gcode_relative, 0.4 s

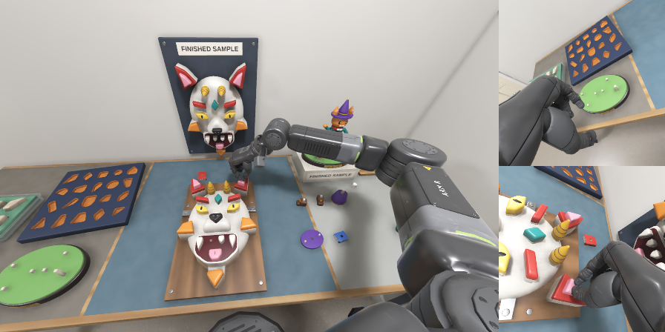R 511 -160 89, 0 0 -100, 63 77 0, 0, tips 15 37 125, 17 51 125, 6 44 74, -10 40 66, -22 39 59. L 273 419 225, 0 0 -100, -100 0 0, 24, tips 15 -20 124, 15 -74 125, 6 -44 74, -10 -40 66, -21 -39 59. Base. Camera 89 -29 550, 69 -27 -68, -35 -94 1

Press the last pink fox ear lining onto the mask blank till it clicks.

T1 G91 G1 X-0.9 Y-0.6 Z-13.3
T1 M100 (thumb) 0.7 4.0 -2.2
T1 M100 (index) 0.8 -5.5 -1.6
T1 M100 (middle) 1.0 -0.1 -3.0
T1 M100 (ring) -0.2 0.2 -2.4
T1 M100 (little) 0.8 0.0 -3.0
T2 G91 G1 X-1.5 Y0.1 Z0.4
